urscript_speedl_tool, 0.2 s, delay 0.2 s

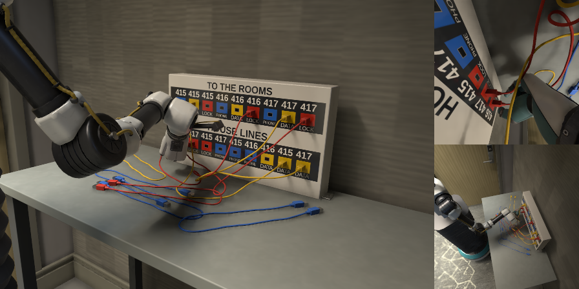R -115 286 1065, -18 9 98, -9 99 -10, 15, tips 15 26 124, 15 68 125, 7 44 74, -10 40 66, -22 39 59. Base. Camera 1219, 1 26 97, 100 -3 0

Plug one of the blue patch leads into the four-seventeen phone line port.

speedl(in_tool([-0.150, -0.009, -0.156, -0.02, 0.01, 0.01]), a=5)
rq_move(213)
set_thumb([0.000, 0.000, 0.000])
set_index([0.000, 0.000, 0.000])
set_middle([0.000, 0.000, 0.000])
set_ring([0.000, 0.000, 0.000])
set_little([0.000, 0.000, 0.000])
set_base([0.000, 0.000, 0.00])
